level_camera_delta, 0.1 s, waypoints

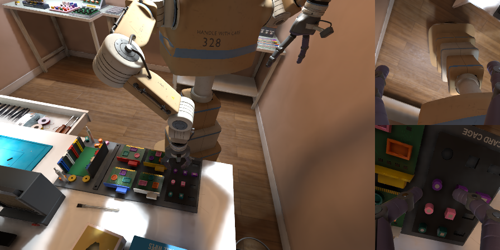R 21 632 361, 0 100 0, 99 0 12, 39, tips 0 -28 146, 0 28 147. L 381 251 588, 0 100 0, -93 0 -38, 126, tips 0 75 146, 0 -74 147. Base. Camera 689, 8 72 69, 99 -11 0

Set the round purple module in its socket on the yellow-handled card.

R500509500500500500494t500505500i500495500 L500500500 B501500500
